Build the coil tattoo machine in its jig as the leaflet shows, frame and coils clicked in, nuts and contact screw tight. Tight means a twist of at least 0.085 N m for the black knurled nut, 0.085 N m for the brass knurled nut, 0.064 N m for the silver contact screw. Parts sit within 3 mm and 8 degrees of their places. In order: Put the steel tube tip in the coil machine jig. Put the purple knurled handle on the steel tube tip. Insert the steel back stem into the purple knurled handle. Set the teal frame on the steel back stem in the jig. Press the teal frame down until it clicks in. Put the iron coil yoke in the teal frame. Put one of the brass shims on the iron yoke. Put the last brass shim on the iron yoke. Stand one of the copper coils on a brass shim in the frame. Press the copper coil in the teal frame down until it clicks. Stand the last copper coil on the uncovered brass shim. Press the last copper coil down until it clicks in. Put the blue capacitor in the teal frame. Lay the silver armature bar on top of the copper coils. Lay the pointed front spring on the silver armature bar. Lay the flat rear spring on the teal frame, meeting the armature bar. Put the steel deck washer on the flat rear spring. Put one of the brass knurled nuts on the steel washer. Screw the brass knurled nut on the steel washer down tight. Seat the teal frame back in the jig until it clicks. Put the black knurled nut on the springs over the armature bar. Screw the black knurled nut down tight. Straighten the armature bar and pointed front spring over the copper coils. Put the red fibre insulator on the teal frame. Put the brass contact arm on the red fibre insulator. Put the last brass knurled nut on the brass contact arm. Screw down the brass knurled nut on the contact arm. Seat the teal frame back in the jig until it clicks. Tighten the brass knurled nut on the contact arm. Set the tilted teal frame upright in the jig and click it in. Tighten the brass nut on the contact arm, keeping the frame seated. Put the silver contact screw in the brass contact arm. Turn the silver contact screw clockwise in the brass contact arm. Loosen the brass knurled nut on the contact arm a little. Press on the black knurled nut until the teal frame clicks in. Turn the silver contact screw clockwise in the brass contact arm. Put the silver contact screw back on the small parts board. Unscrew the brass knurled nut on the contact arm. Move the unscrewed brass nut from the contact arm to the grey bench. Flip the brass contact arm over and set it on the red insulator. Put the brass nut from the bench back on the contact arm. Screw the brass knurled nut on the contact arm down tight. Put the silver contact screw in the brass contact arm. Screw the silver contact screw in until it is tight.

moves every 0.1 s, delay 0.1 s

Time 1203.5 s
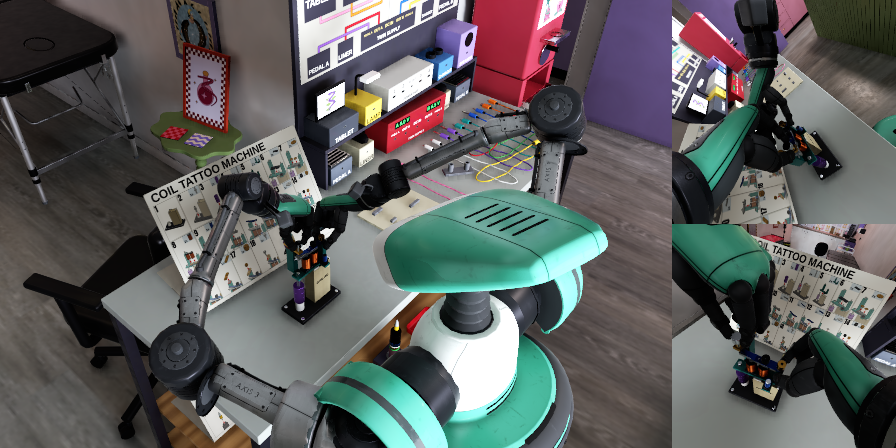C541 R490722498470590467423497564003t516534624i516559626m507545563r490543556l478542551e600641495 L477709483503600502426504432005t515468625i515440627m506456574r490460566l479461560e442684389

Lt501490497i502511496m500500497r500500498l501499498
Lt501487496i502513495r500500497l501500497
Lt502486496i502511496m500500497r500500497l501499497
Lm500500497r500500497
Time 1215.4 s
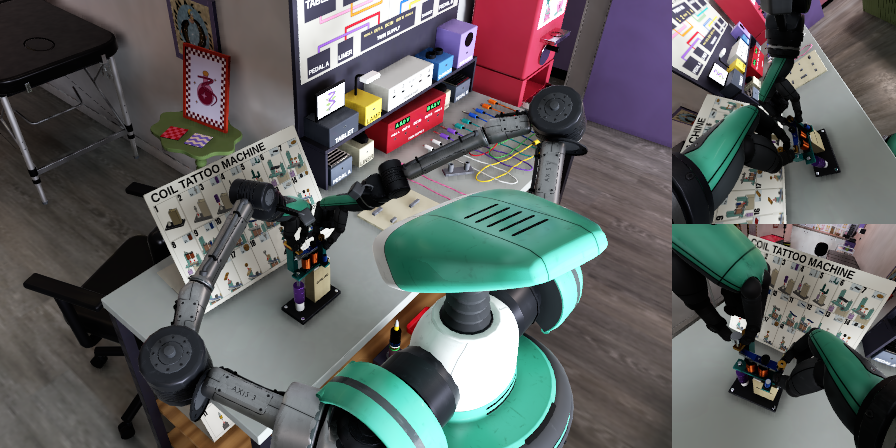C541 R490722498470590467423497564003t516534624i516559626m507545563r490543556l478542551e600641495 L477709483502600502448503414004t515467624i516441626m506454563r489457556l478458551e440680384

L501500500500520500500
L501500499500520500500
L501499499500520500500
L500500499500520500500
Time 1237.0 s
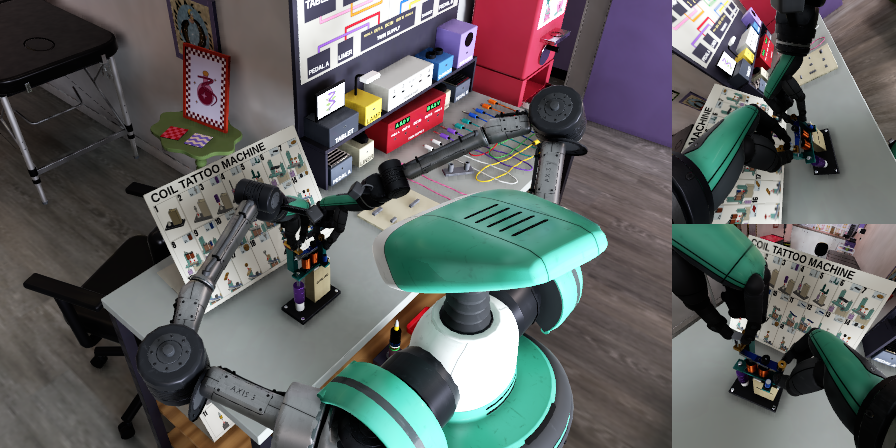C541 R490721497470590467423497564003t515534625i516559626m507545562r490543556l478542551e600641495 L477709483502600502462502408003t511466625i519441626m506455569r490458562l479459556e440678383

L500501500i501511497
Lt501489498i500511497
Lt498499500i502502500
Lt496502500i504499500
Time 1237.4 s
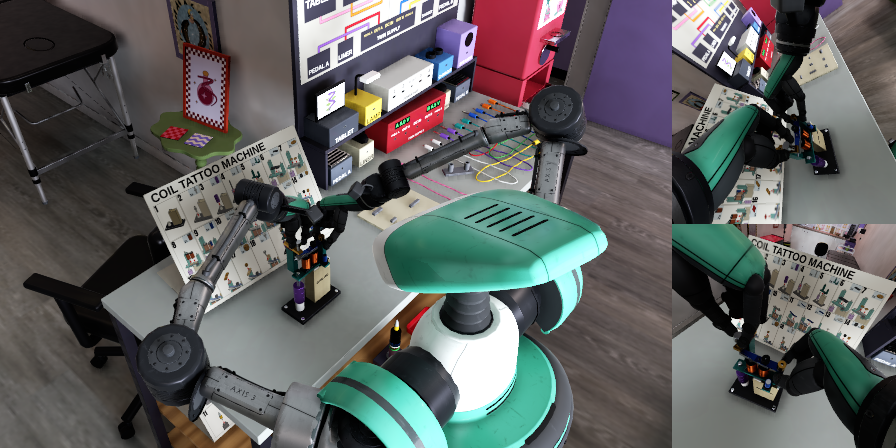C541 R490721497470590467423497564003t515534625i516559626m507545562r490543556l478542551e600641495 L477709483502600502462502408000t506462624i524445626m506455570r490458562l479459556e440678383

Li504497500
Lt500504500i500495500
Lt506506500i494494500
Lt511507500i489494500
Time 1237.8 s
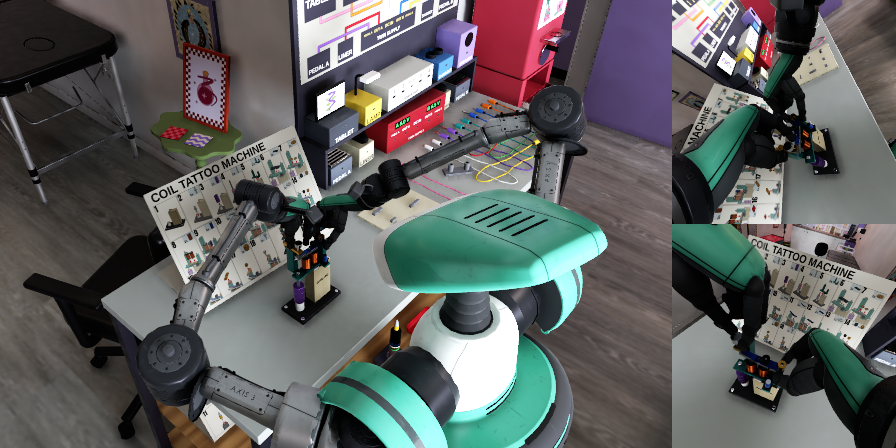C541 R490722497470590467423497564003t515534625i516559626m507545562r490543556l478542551e600641495 L477709483502600502462502408001t503465625i528442626m506455570r490458562l479459556e440678383

Lt512505500i490496500
Lt508500499i494501499
Lt504493499i499507499
Lt501489498i501511498
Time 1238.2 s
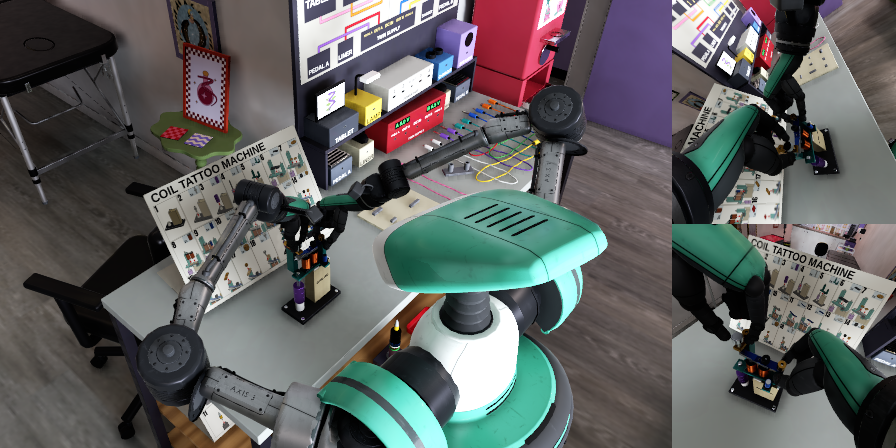C541 R490721497470590467423497564003t515534625i516559626m507545563r490543556l478542551e600641495 L477709483502600502462502408008t516470624i516438626m506455570r490458562l479459556e440678383

Lt498490498i501511498
hold
Lt498491498i502510497
Lt498491498i503510497
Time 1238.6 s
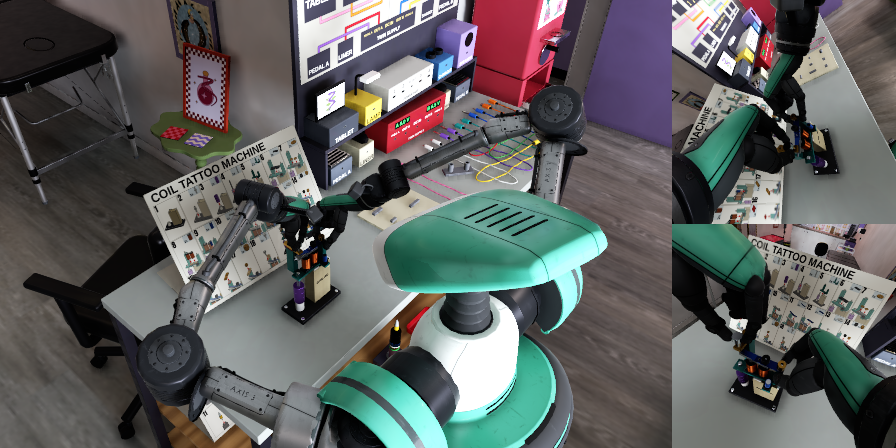C541 R490721497470590467423497564003t515534625i516559626m507545562r490543556l478542551e600641495 L477709483502600502462502408004t515467624i516441626m506455570r490458562l479459556e440678383

Lt498490498i504510497
Lt498489498
Lt499488498i503511497
Lt500488498i502511497
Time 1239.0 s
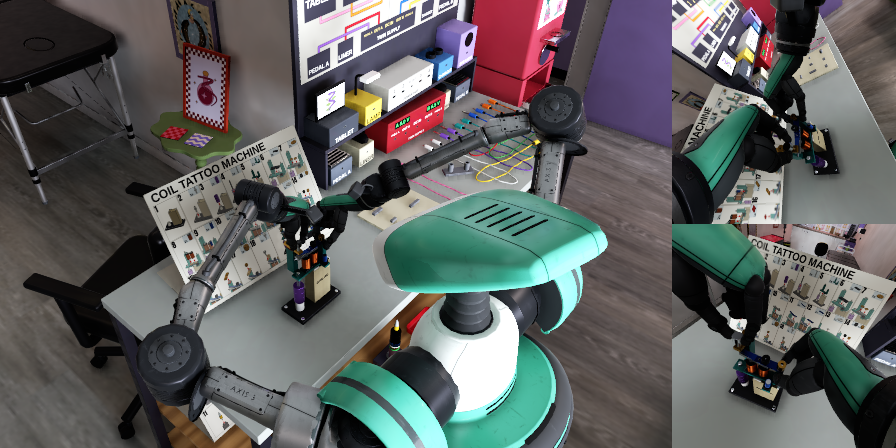C541 R490721497470590467423497564003t515534625i516559626m507545562r490543556l478542551e600641495 L477709483502600502462502408003t510466625i520442626m506455570r490458562l479459556e440678383

hold
Lt498498500i502503500
Lt497500500i504500500
Lt496502500i505499499
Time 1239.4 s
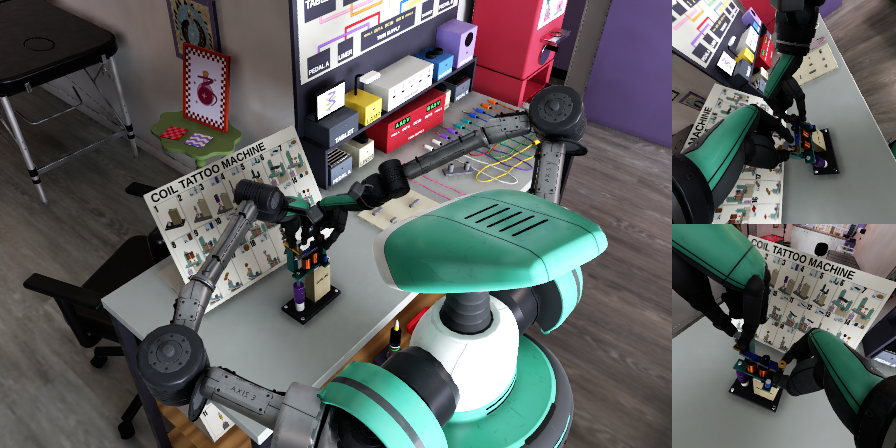C541 R490721497470590467423497564003t515534625i516559626m507545563r490543556l478542551e600641495 L477709483502600502462502408000t505463625i525444627m506455570r490458562l479459556e440678383

Lt498503500i502497499
Lt504506500i497494500
Lt510507500i491493500
Lt512505500i488495500
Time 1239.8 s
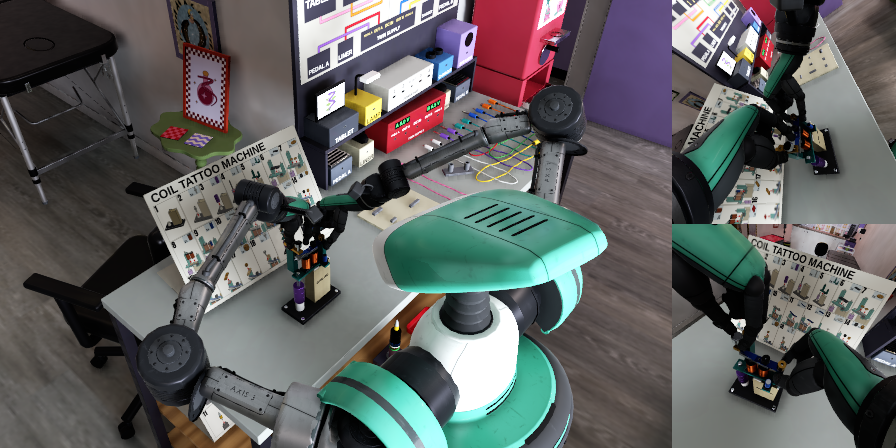C541 R490721497470590467423497564003t515534625i516559626m507545563r490543556l478542551e600641495 L477709483502600502462502408003t504466625i527441626m506455570r490458562l479459556e440678383

Lt509501500i491499500
Lt505496499i497505499
Lt502490498i501510498
Lt501489498i502511498
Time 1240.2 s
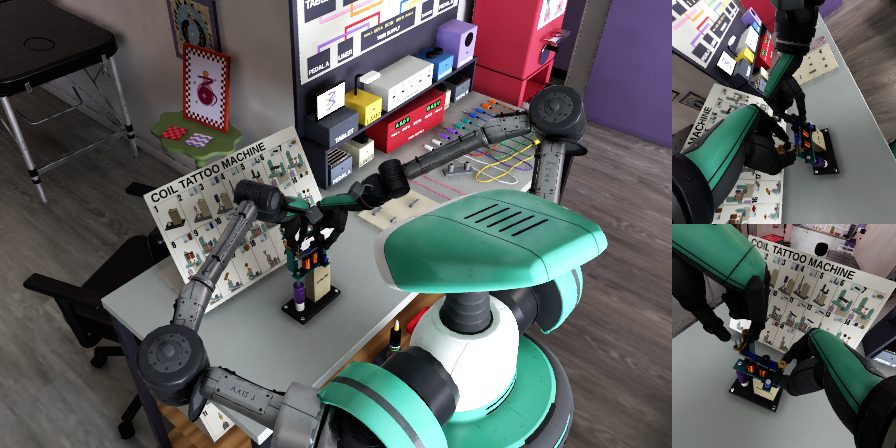C541 R490721497470590467423497564003t515534625i516559626m507545562r490543556l478542551e600641495 L477709483502600502462502408006t516468624i516440626m506455570r490458562l479459556e440678383

Lt498491498i501510498
Lt498491498
Lt497491498i502510497
Lt498490498i504510497
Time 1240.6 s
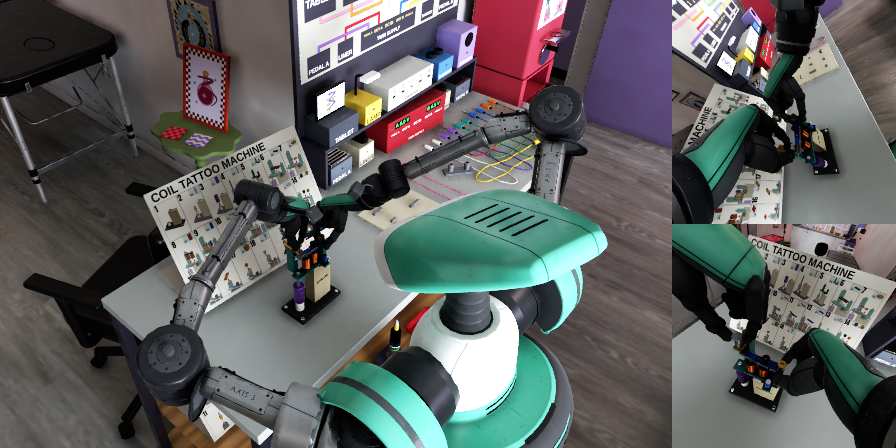C541 R490721497470590467423497564003t515534625i516559626m507545562r490543556l478542551e600641495 L477709483502600502462502408004t515467624i516441626m506455570r490458562l479459556e440678383

Lt498489498
Lt499489498i504511497
Lt499488498
Li502511497
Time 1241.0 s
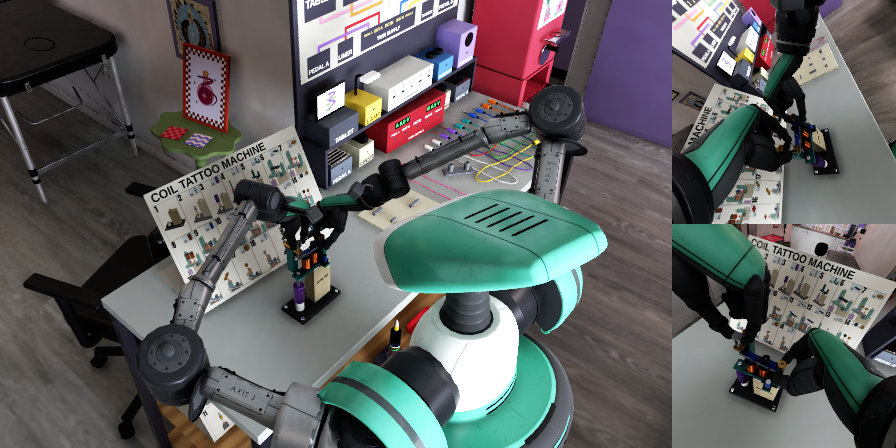C541 R490721497470590467423497564003t515534625i516559626m507545562r490543556l478542551e600641495 L477709483502600502462502408002t510465625i520442626m506455570r490458562l479459556e440678383

Lt502489498i500511497
Lt498499500i503501500
Lt496502500i504498500
Lt497503500i503497500
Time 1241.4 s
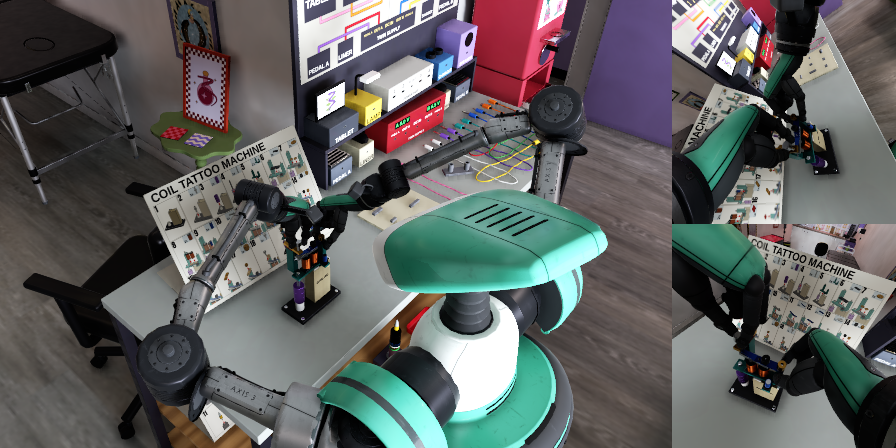C541 R490721497470590467423497564003t515534625i516559626m507545563r490543556l478542551e600641495 L477709483502600502462502408000t505462624i525445626m506455570r490458562l479459556e440678383

Lt501505500i499495500
Lt507507500i493494500
Lt512506500i489494500
Lt511503500i490498500
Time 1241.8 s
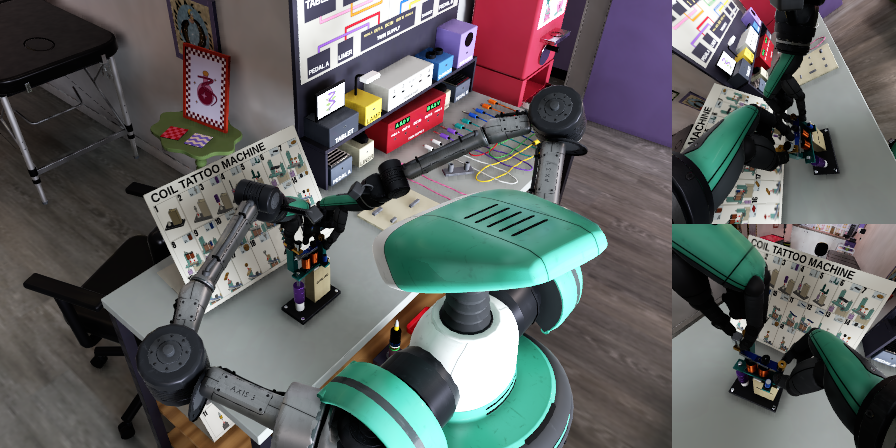C541 R490721497470590467423497564003t515534625i516559626m507545563r490543556l478542551e600641495 L477709483502600502462502408007t507468625i523439626m506455570r490458562l479459556e440678383

Lt507498499i495502499
Lt503493499i499508499
Lt501489498i501511498
Lt498490498i501510498
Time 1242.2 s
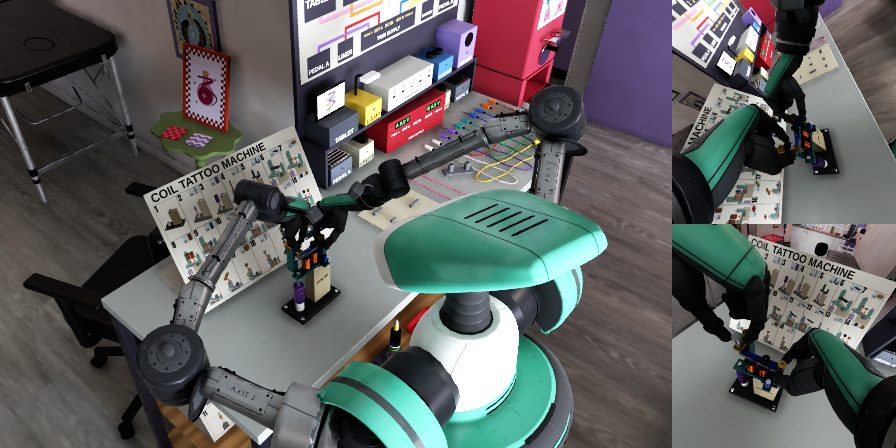C541 R490721497470590467423497564003t515534625i516559626m507545562r490543556l478542551e600641495 L477709483502600502462502408006t516468624i516440626m506455570r490458562l479459556e440678383

hold
Li502510497
Lt499491498i503510497
Lt499491498
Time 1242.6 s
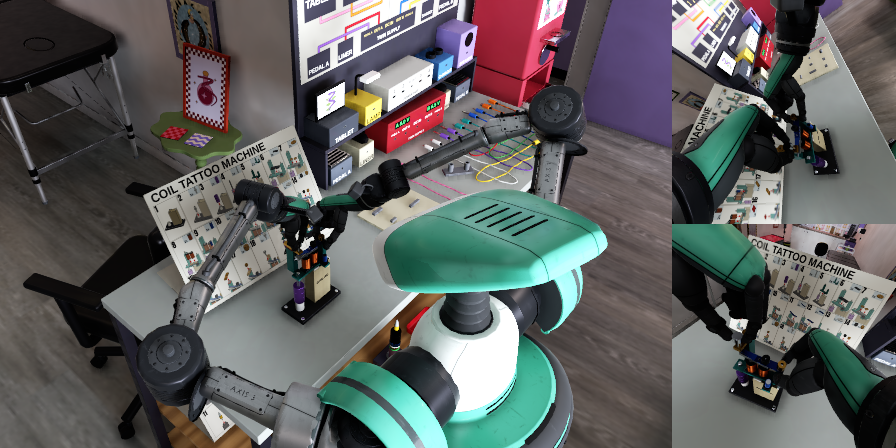C541 R490721497470590467423497564003t515534625i516559626m507545562r490543556l478542551e600641495 L477709483502600502462502408004t514467624i516441626m506455570r490458562l479459556e440678383

Lt499490498i503510497
Lt499490498
Li502510497
Lt500490498
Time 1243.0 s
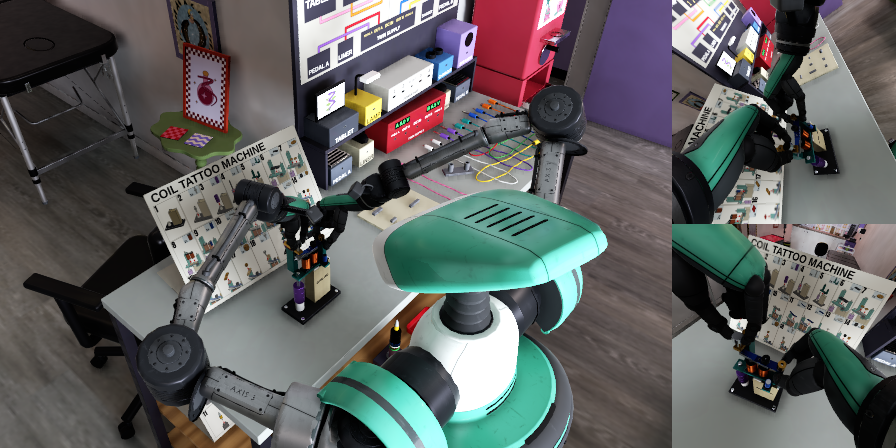C541 R490721497470590467423497564003t515534625i516559626m507545562r490543556l478542551e600641495 L477709483502600502462502408003t511466625i519441626m506455570r490458562l479459556e440678383

Lt499499500i502501500
Lt498502500i503498500
Lt498503500i503497500
Lt500503499i501497499
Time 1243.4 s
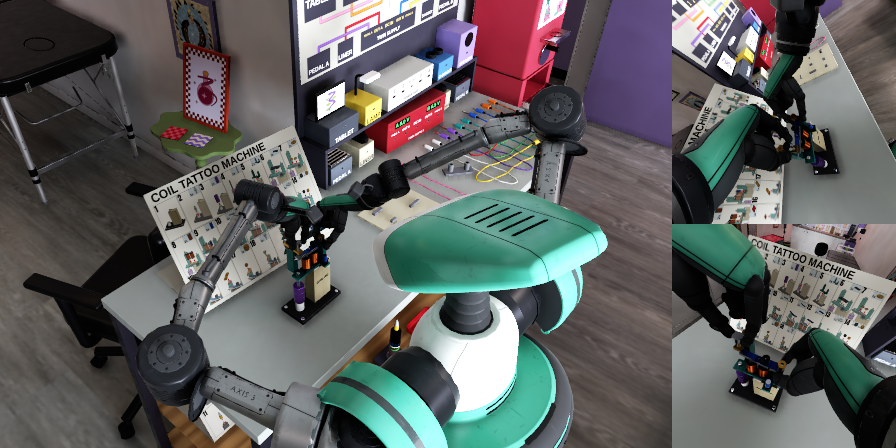C541 R490721497470590467423497564003t515534625i516559626m507545562r490543556l478542551e600641495 L477709483502600502462502408004t508466625i522441627m506455570r490458562l479459556e440678383

Lt503504500i496497500
Lt507503500i493497500
Lt508502500i493498500
Lt506499499i496502499
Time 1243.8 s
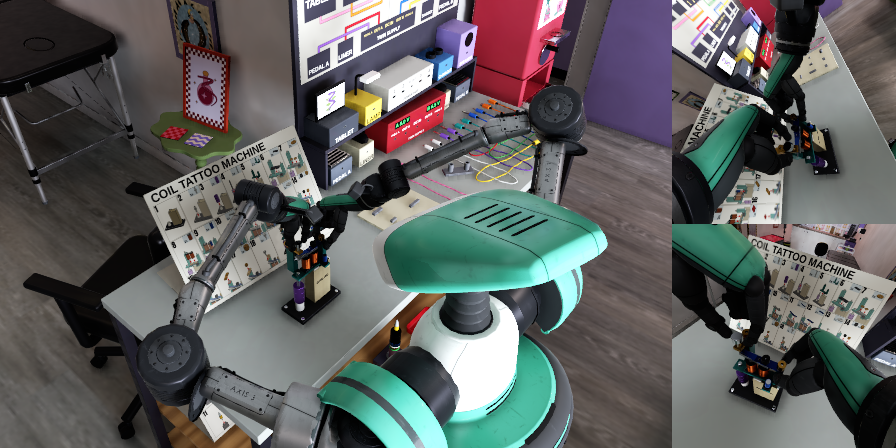C541 R490721497470590467423497564003t515534625i516559626m507545562r490543556l478542551e600641495 L477709483502600502462502408010t511470625i519437626m506455570r490458562l479459556e440678383

Lt503494499i499507499
Lt501490498i501511498
Lt500489498i501511498
Lt498491498
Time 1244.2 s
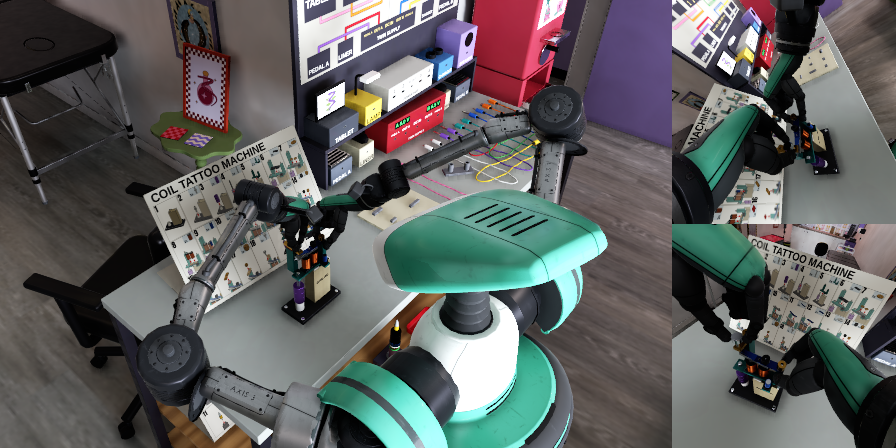C541 R490721497470590467423497564003t515534625i516559626m507545562r490543556l478542551e600641495 L477709483502600502462502408005t517468624i516440626m506455570r490458562l479459556e440678383

hold
hold
Lt499491498i502509497
hold
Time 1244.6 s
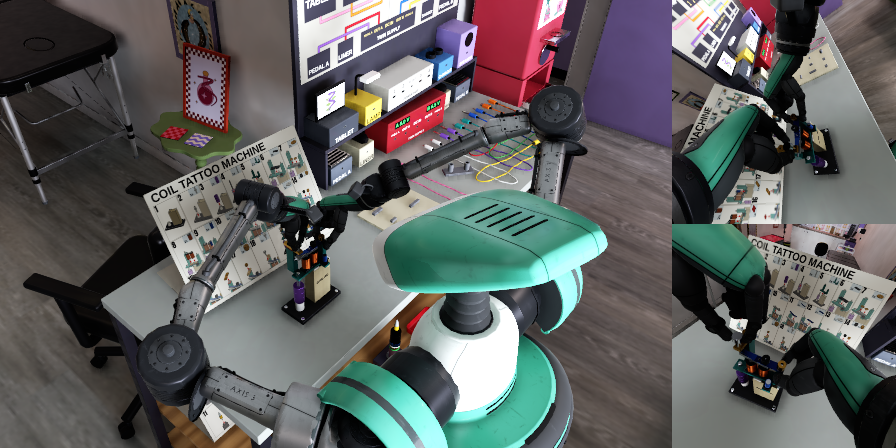C541 R490721497470590467423497564003t515534625i516559626m507545562r490543556l478542551e600641495 L477709483502600502462502408004t515467624i516441626m506455570r490458562l479459556e440678383

Lt499491498
hold
hold
Li502509497
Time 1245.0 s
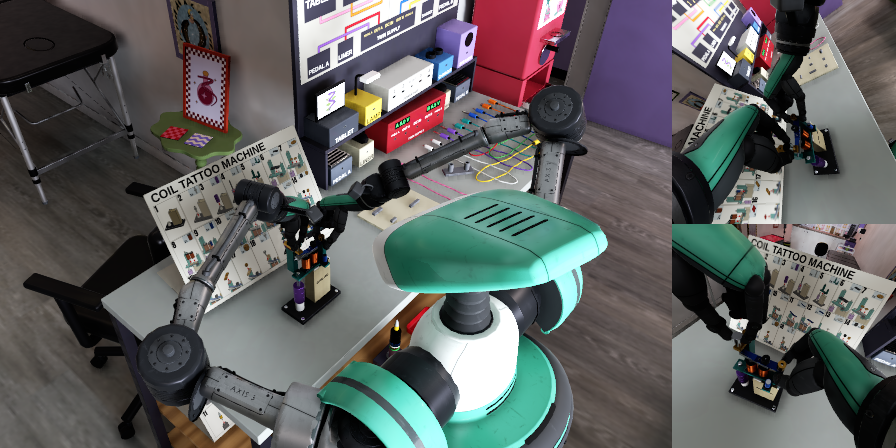C541 R490721497470590467423497564003t515534625i516559626m507545562r490543556l478542551e600641495 L477709483502600502462502408004t513467625i516441626m506455570r490458562l479459556e440678383

Lt500501500i501498500
Lt500504500i502495500
Li500496500
Rt503522492i504477490 Lt501503500
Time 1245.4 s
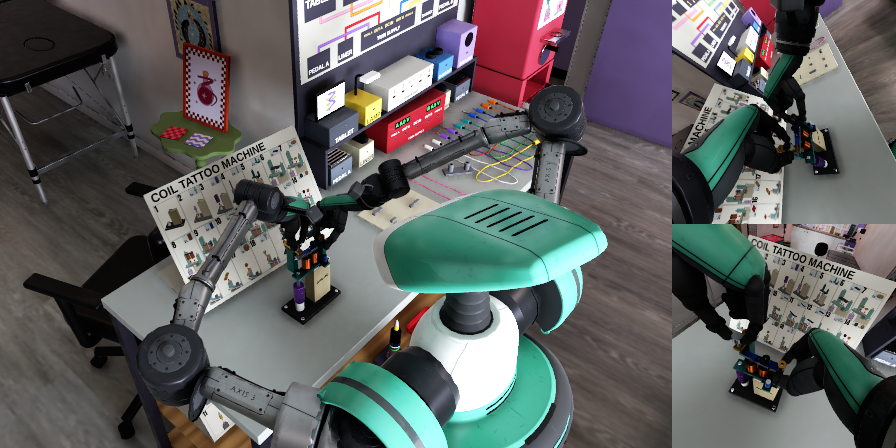C541 R490722497470590467423497564003t515534625i516559626m507545562r490543556l478542551e600641495 L477709483502600502462502408008t513469625i518438626m506455570r490458562l479459556e440678383

Lt503501500i498499500
Li497499500
Lt503499500i498501500
Lt501496499i499505499
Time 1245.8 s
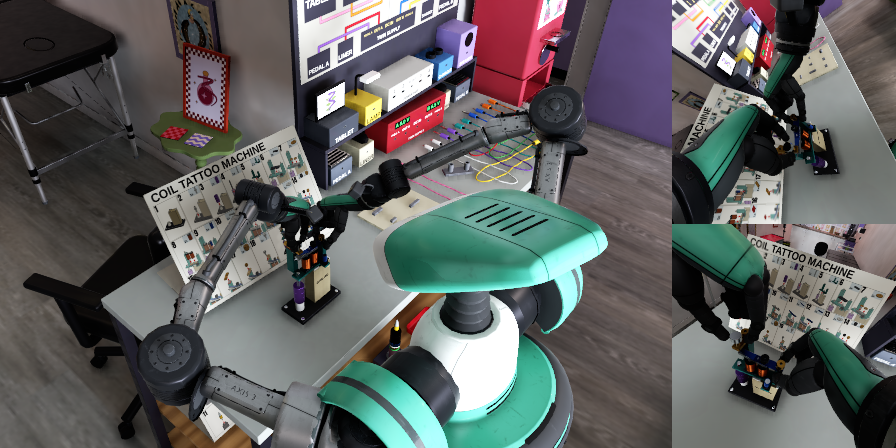C541 R490722498470590467423497564003t517534625i519559626m507545563r490543556l478542551e600641495 L477709483502600502462502408011t515471625i516437626m506455570r490458562l479459556e440678383

Lt501491499i501510499
Lt501488498i502511498
Lt498490498i501510498
hold
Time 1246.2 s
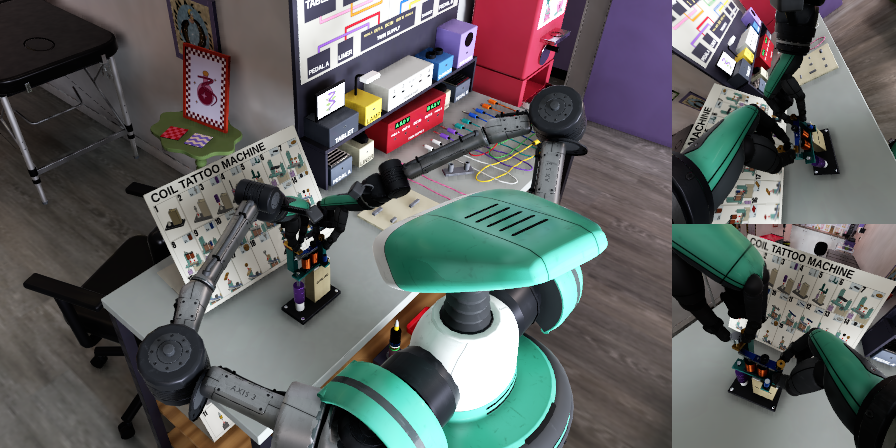C541 R490722498470590468423497564003t517534625i519559626m507545563r490543556l478542551e600641495 L477709483502600502462502408005t516467625i516441626m506455570r490458562l479459556e440678383

hold
Rt503522491i501476489 Li502509497
L500500499
hold
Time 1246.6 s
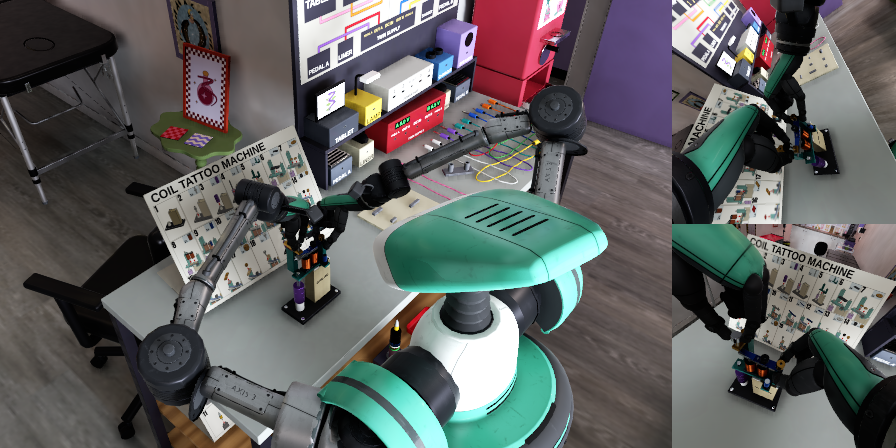C541 R490722498470590467423497564003t517534625i518559626m507545563r490543556l478542551e600641495 L477709483502600502462502408004t514467625i516441626m506455570r490458562l479459556e440678383

Rt504522492i504477490
hold
hold
Lt503492498i500507498
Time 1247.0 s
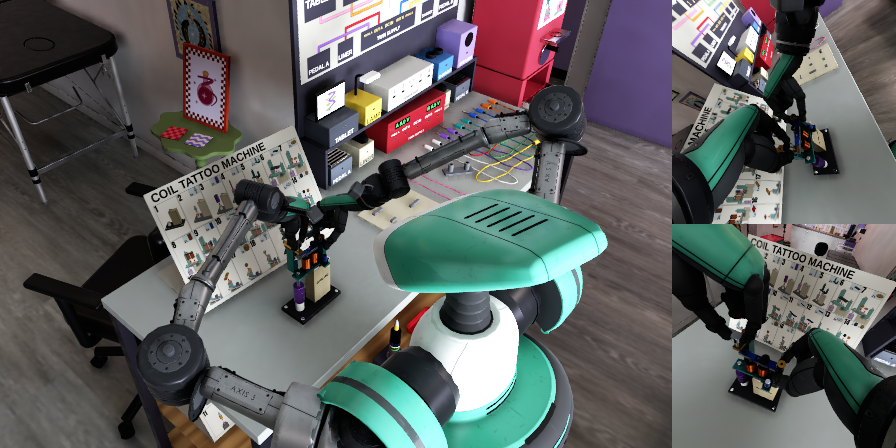C541 R490722498470590468423497564003t517533625i519558626m507545563r490543556l478542551e600641495 L477709483502600502462502408004t513467625i516441626m506455570r490458562l479459556e440678383

Lt503498499i500501499
Lt502504500i499496500
Ri500476489 Lt501504500i500496500
hold
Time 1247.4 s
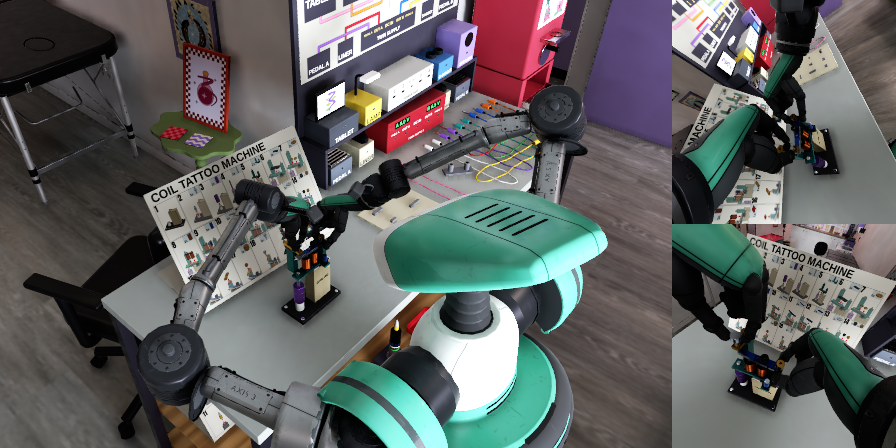C541 R490722498470590468423497564003t518533625i520558626m507545563r490543556l478542551e600641495 L477709483502600502462502408006t515468624i516440626m506454570r490458562l479459556e440678383

hold
Rt505522492i504478490
hold
Lm500501501r500500501l500501501
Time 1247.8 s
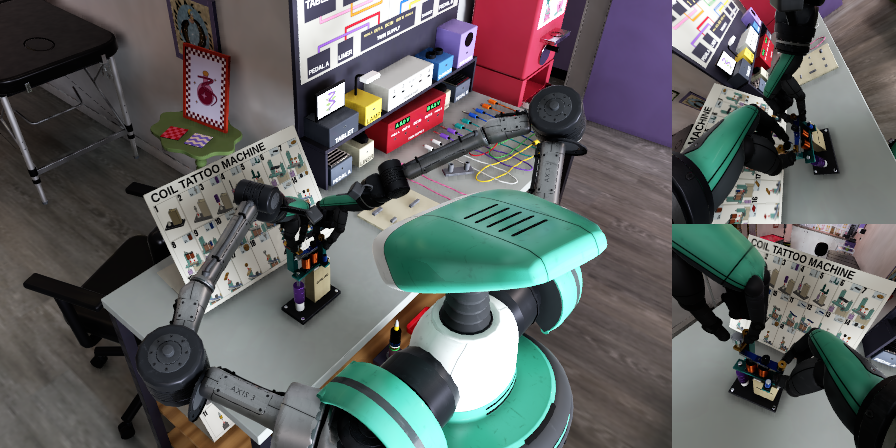C541 R490722498470590468423497564003t516533625i516558626m507545563r490543556l478542551e600641495 L477709483502600502462502408010t515471625i516437626m506454570r490458562l479459556e440678383

Li499499500m500500502r500502503l500500502
Lr500502504l500500502
Rt503516495i502484494 Lm500500502l500500502
Rt501505499i501495499
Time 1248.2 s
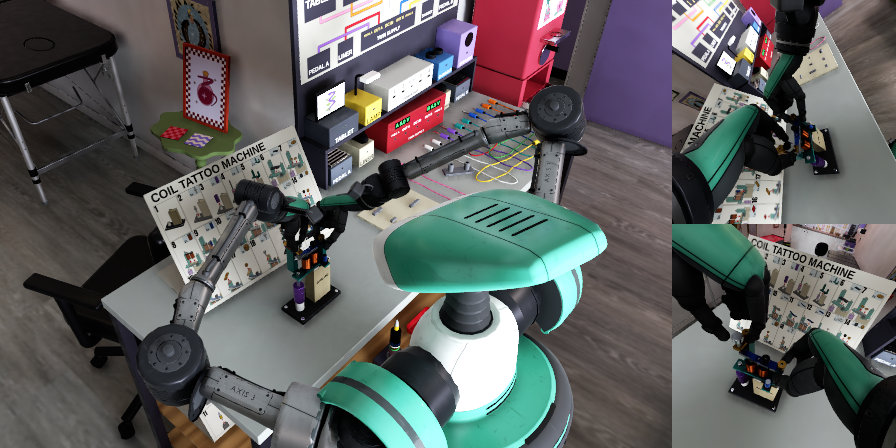C541 R490722498470590467423497564004t516533625i516559626m507545563r490543556l478542551e600641495 L477709483502600502462502408011t515471625i515436626m506455572r490460566l478460558e440678383

Rt500499500i500501500 Lm500501501
Rt500499500i500501500 Lm500501501l501501501
Rt501498500i500501500
Rt501498500i500502500 Lm500501501
Rt500494499i499506499m500500502r500499502l500499501
Rt499490499i499511499m500499505
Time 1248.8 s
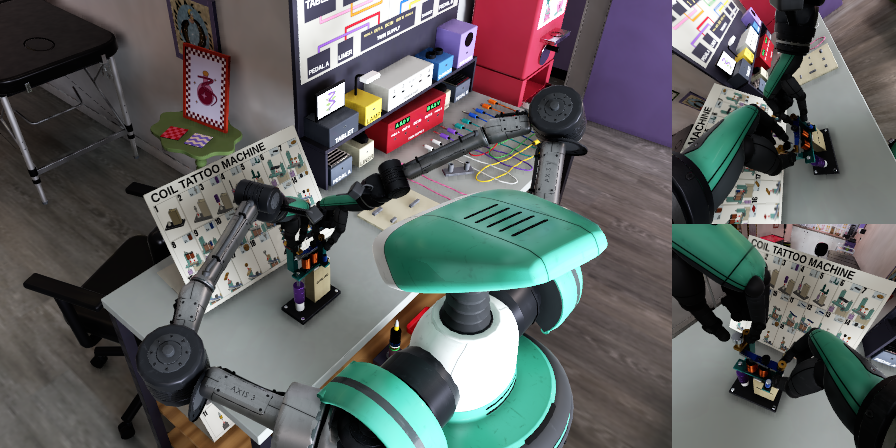C541 R490721497470590467423497564008t516530625i516562626m507545563r490543556l478542551e600641495 L477709483502600502462502408010t515471625i515436626m506456574r490460566l479461559e440678383

Rm500497506r500498506l501498505
Rt499495500i500506500m499500505r500499504l501499504
Rm499500506
Rm500500505r500500502l500500502
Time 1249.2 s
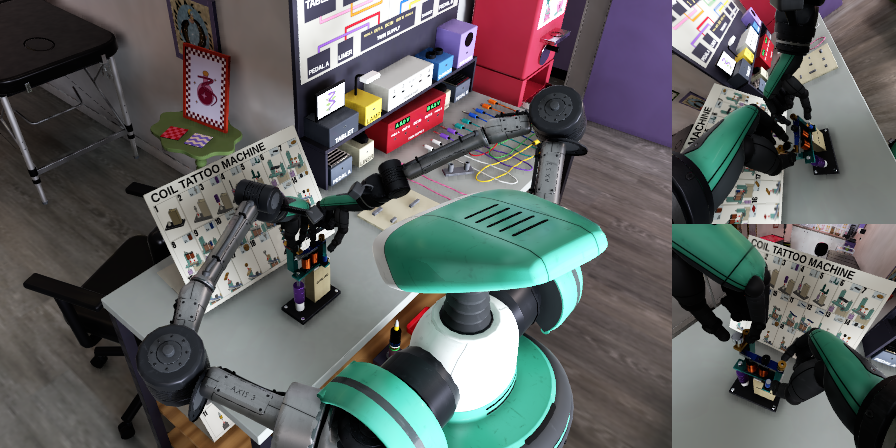C541 R490721497470590467423497564022t515521624i515572625m506544569r490541561l479540556e600641495 L477709483502600502462502408010t515471625i515436626m506456574r490460566l479461559e440678383

R500499500m500500502r500500502
R499495499500499500500m500500502r500500502l500500502
R498491499499497499500r500500502l500500502e502501500
R498493499498495499500r500500502e504507505
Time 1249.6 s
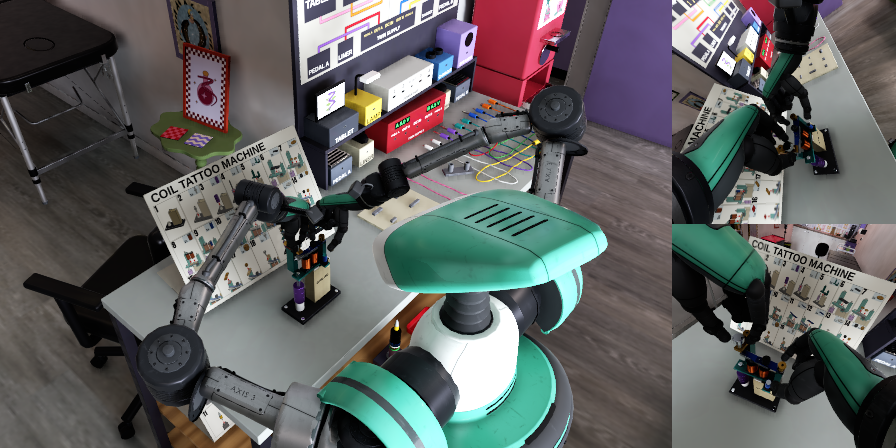C541 R490720497470590467422497563022t515521624i515573625m506543573r490541564l478540558e600641495 L477709483502600502462502408010t515471625i515436626m506456574r490460566l479461559e440678383

R499497499498494499500
R499499499498493499500r500499501l501500501
R498498499498493498500
R498498499498493498500
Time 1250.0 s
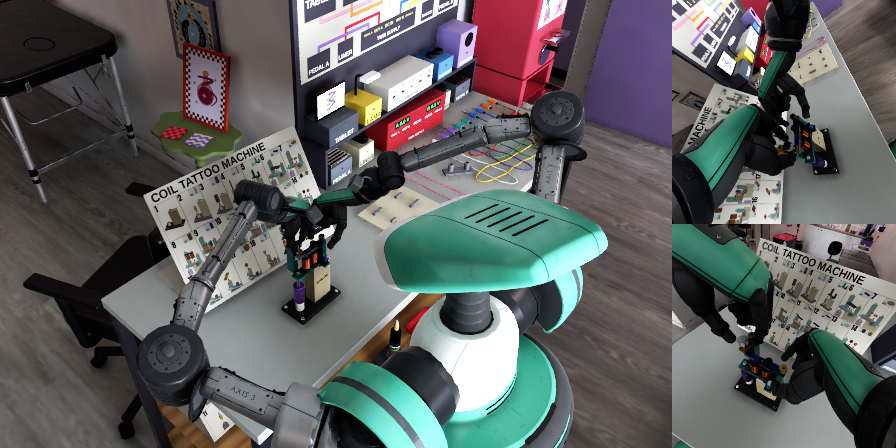C541 R489719497475589463417500556022t515521624i515573625m506543574r490540566l479539559e602646498 L477709483502600502462502408010t515471625i515436626m506456574r490460566l479461559e440678383

R498498498498493498500
R498498498498493499500
R497498498498493499500
R498499499498493499500
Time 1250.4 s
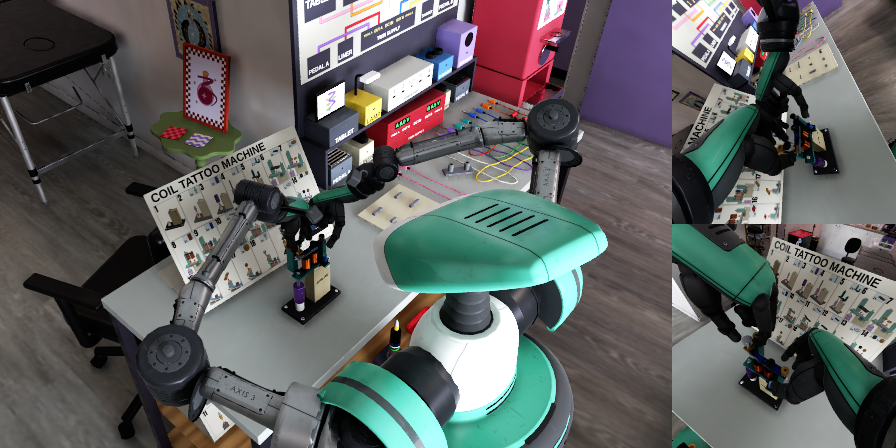C541 R489718496481589458412504548022t515521624i515573625m506543574r490540566l479539559e602652502 L477709483502600502462502408010t515471625i515436626m506456574r490460566l479461559e440678383

R498499499498493499500
R497498499498493499500
R497498498498493498500
R498498498498493498500
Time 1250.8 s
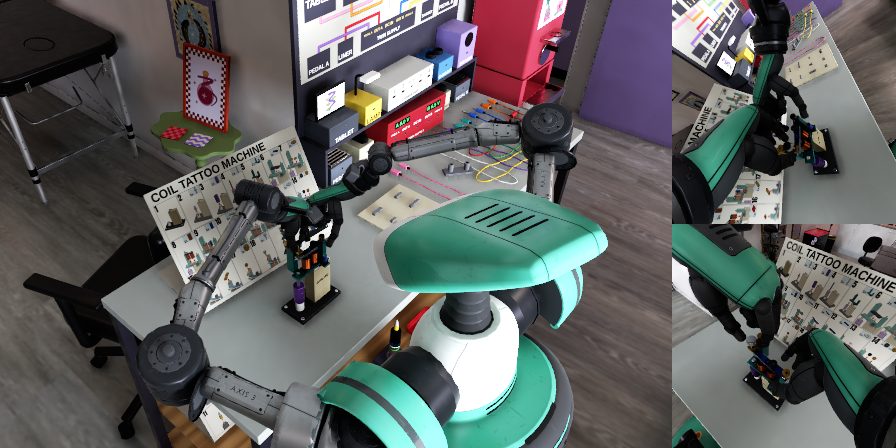C541 R488718496487588454408506539022t515521624i515573625m506543574r490540566l479539559e600656504 L477709483502600502462502408010t515471625i515436626m506456574r490460566l479461559e440678383

R498498498498493499500
R497498499498493499500
R497498498498493499500
R498499498498493498500
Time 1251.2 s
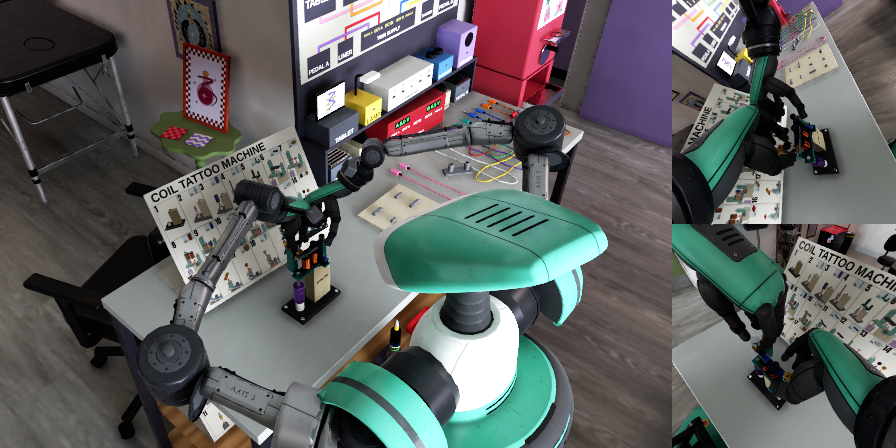C541 R487717495493587451405509530022t515521624i515573625m506543574r490540566l479539559e597658506 L477709483502600502462502408010t515471625i515436626m506456574r490460566l479461559e440678383

R498499498498493498500
R498499499498493499500
R498498498498493499500
R498499499498493499500
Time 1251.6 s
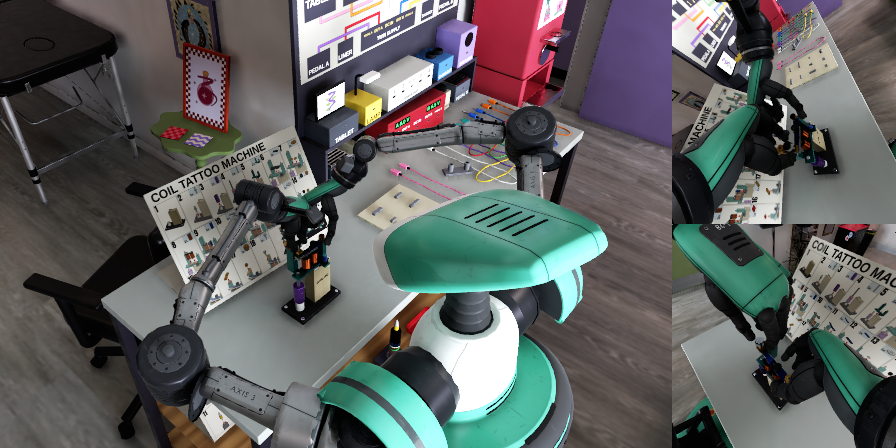C541 R486717494501585448403512519022t515521624i515573625m506543574r490540566l479539559e593660507 L477709483502600502462502408010t515471625i515436626m506456574r490460566l479461559e440678383

R497499498498494499500
R498500498498494499500
R497500497498495499500
R497502496
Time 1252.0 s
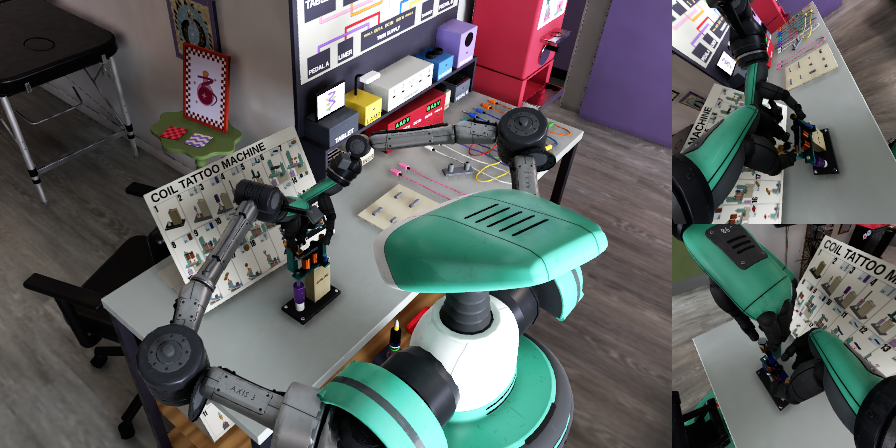C541 R485717494506584446402514510022t515521624i515573625m506543574r490540566l479539559e589661508 L477709483502600502462502408010t515471625i515436626m506456574r490460566l479461559e440678383

R496504494
R497505493
R497505494
hold
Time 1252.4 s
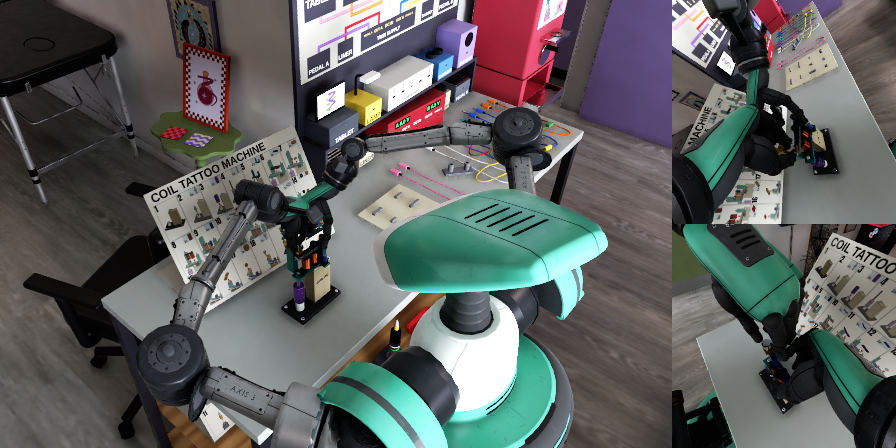C541 R484719491507584446402514509022t515521624i515573625m506543574r490540566l479539559e587661508 L477709483502600502462502408010t515471625i515436626m506456574r490460566l479461559e440678383

R499501499
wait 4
R501499499
hold
R502499499
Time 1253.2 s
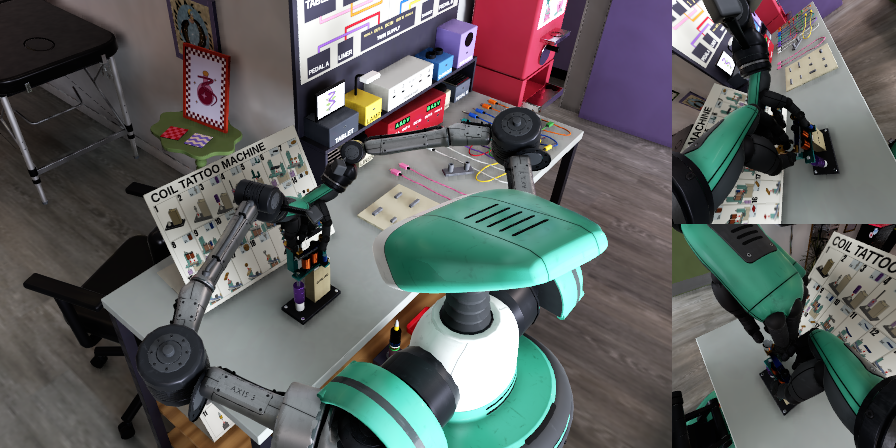C541 R484719491507584446402514510022t515521624i515573625m506543574r490540566l479539559e587661508 L477709483502600502462502408010t515471625i515436626m506456574r490460566l479461559e440678383

hold
hold
R501500499
R502499499
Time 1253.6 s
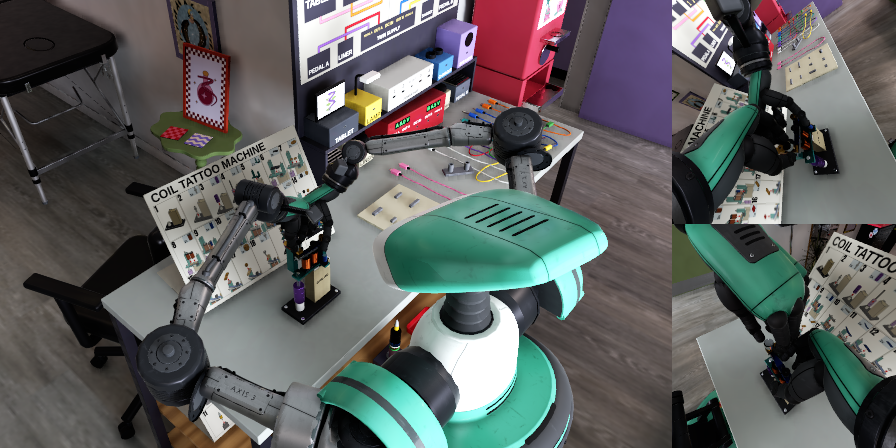C541 R484719491507584446401514510022t515521624i515573625m506543574r490540566l479539559e588661508 L477709483502600502462502408010t515471625i515436626m506456574r490460566l479461559e440678383

hold
hold
R500500499i500499500
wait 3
R501500499i500498500
hold
R502501499
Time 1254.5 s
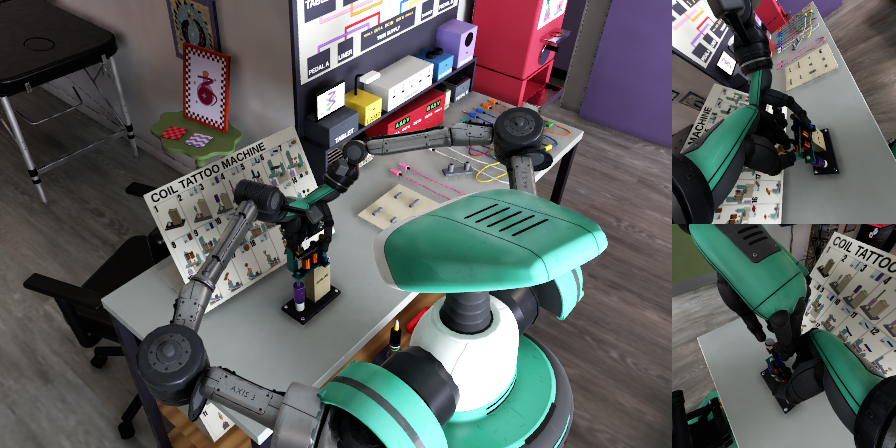C541 R485719490507584446401514510022t515521624i515573626m506543574r490540566l479539559e588661508 L477709483502600502462502408010t515471625i515436626m506456574r490460566l479461559e440678383

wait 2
R501500498
hold
Ri500497499
R502500499i500496499
R502500498
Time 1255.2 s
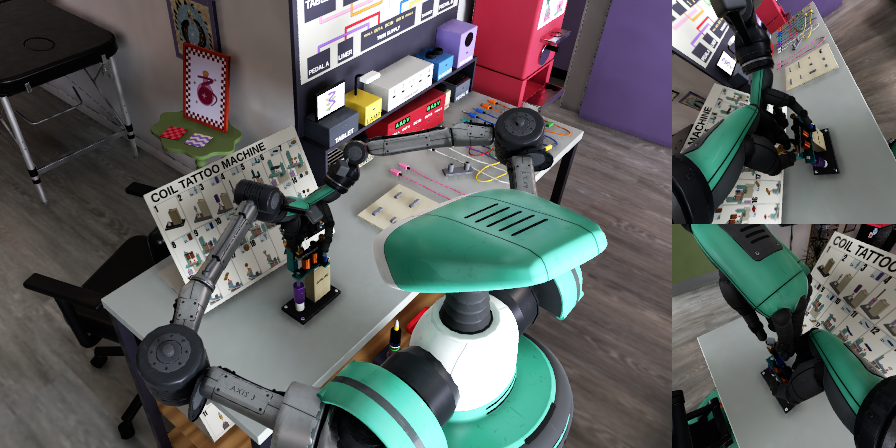C541 R485719490507584446401514510022t515521624i515574625m506543574r490540566l479539559e589661508 L477709483502600502462502408010t515471625i515436626m506456574r490460566l479461559e440678383

Ri501496500
Ri501495500
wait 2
Ri501494499
R502500498
hold
R503501498i501494499
R503501497i501493499
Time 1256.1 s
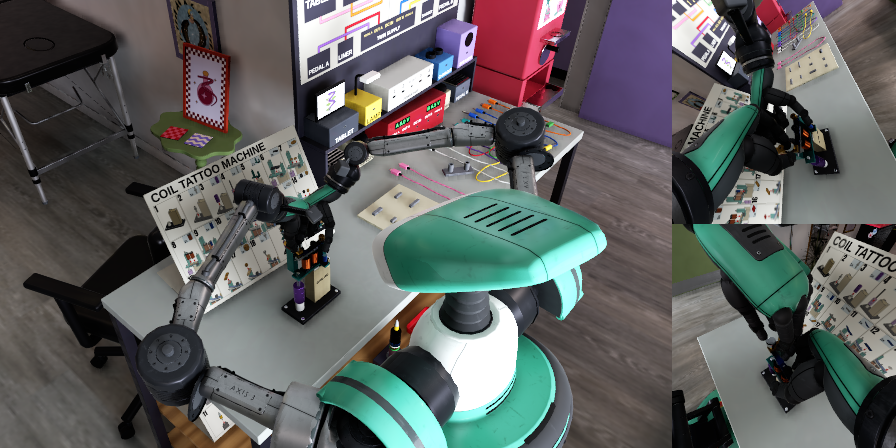C541 R485719490507584446402514510023t515521624i515574625m506543574r490540566l479539559e589661508 L477709483502600502462502408010t515471625i515436626m506456574r490460566l479461559e440678383

hold
R502500498500499499500
R501499499500500500500i502492499
R501500499500500500500
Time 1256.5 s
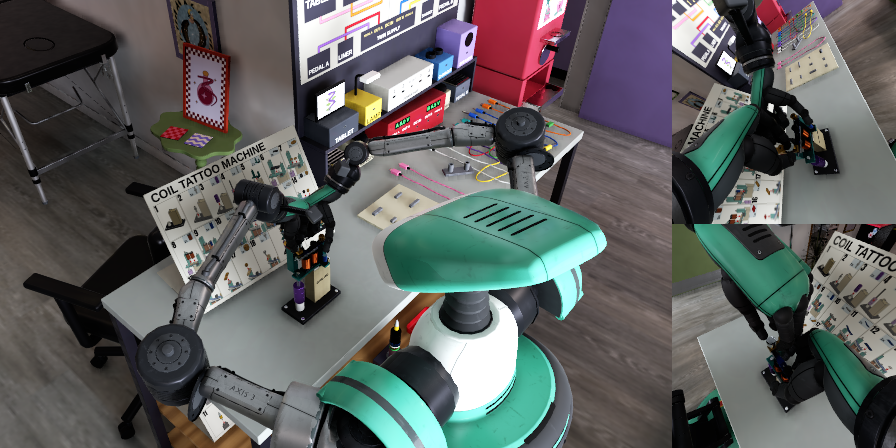C541 R485719490507584446402514510023t515521624i515574625m506543574r490540566l479539559e589661508 L477709483502600502462502408010t515471625i515436626m506456574r490460566l479461559e440678383

Ri502491499
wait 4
R502500498500499499500i500492499
hold
R503501497
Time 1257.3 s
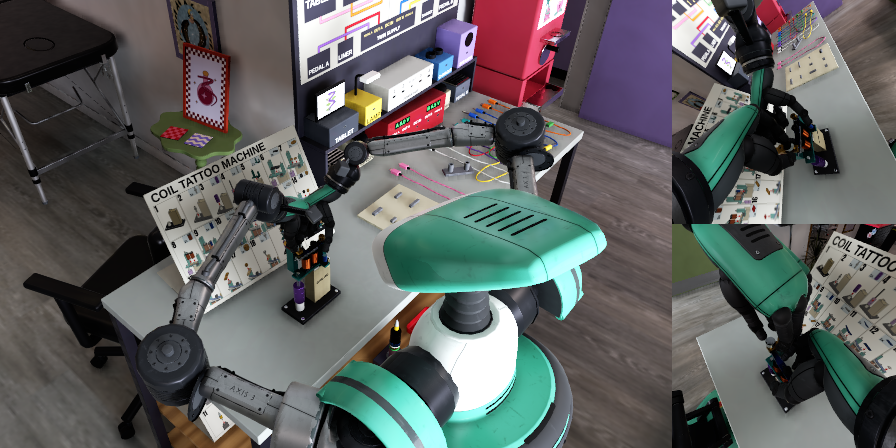C541 R485719490507584446402515510022t515521624i515573625m506543574r490540566l479539559e589660508 L477709483502600502462502408010t515471625i515436626m506456574r490460566l479461559e440678383

Ri501491499
hold
R501499499500500500500
hold
hold
